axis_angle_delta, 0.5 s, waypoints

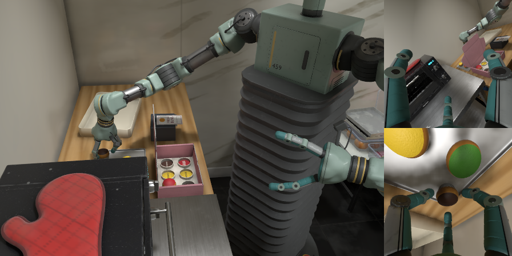R 537 -511 51, 5 -26 -97, 82 -54 18, 62, tips 0 -39 147, 34 20 146, -34 19 147. L 453 200 388, 34 -94 -7, -94 -33 -4, 142, tips 0 82 147, 71 -41 147, -71 -41 147. Base. Camera 1061 483 870, -60 -58 -55, -70 71 3

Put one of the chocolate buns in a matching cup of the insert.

right position: 0.0 0.0 -1.4; gripper: 6.2; thumb: 0.0 0.0 0.0; index: 0.0 0.0 0.0; middle: 0.0 0.0 0.0
base: 0.0 0.0 0.0
